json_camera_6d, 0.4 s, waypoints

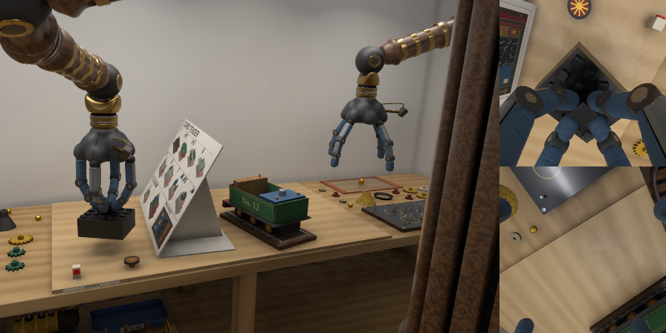R 329 -28 1288, -4 97 25, -79 12 -60, 195, tips 0 -107 179, 107 0 179, 0 107 179, -107 0 179. L -336 86 1010, -5 97 25, -6 25 -97, 20, tips 0 20 178, 20 1 179, 0 -20 179, -20 1 179. Base. Camera 479, 5 -97 -25
{"right": {"position": [0.329, -0.028, 1.288], "rotation": [0.606, 0.228, -0.762, -0.794, 0.121, -0.595], "gripper": 0.195, "thumb": [0.000, -0.107, 0.179], "index": [0.107, 0.000, 0.179], "middle": [0.000, 0.107, 0.179], "ring": [-0.107, 0.000, 0.179]}, "left": {"position": [-0.336, 0.086, 1.010], "rotation": [0.997, 0.064, -0.046, -0.061, 0.248, -0.967], "gripper": 0.020, "thumb": [0.000, 0.020, 0.178], "index": [0.020, 0.001, 0.179], "middle": [0.000, -0.020, 0.179], "ring": [-0.020, 0.001, 0.179]}, "base": [0.000, 0.000, 0.000]}

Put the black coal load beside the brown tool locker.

{"right": {"position": [0.329, -0.027, 1.289], "rotation": [0.606, 0.228, -0.762, -0.794, 0.120, -0.596], "gripper": 0.195, "thumb": [0.000, -0.108, 0.178], "index": [0.107, 0.000, 0.179], "middle": [0.000, 0.107, 0.179], "ring": [-0.107, 0.000, 0.179]}, "left": {"position": [-0.248, -0.035, 1.022], "rotation": [0.994, 0.016, 0.112, 0.105, 0.249, -0.963], "gripper": 0.005, "thumb": [0.000, 0.010, 0.172], "index": [0.002, 0.000, 0.168], "middle": [0.000, -0.002, 0.168], "ring": [-0.002, 0.000, 0.168]}, "base": [0.000, 0.000, 0.000]}
